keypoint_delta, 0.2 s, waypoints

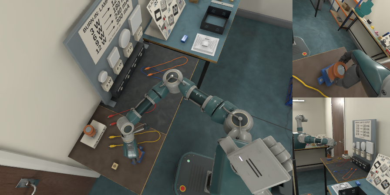R -132 1098 167, 0 100 0, 16 0 -99, 50, tips 14 14 124, 24 78 125, 6 79 125, -10 43 56, -22 42 51. Base. Camera 1185, -6 91 42, 100 7 0

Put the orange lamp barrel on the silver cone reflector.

R500502501522500484476500515t503521497i499489498m500490498r500499500l501499501 B500500500
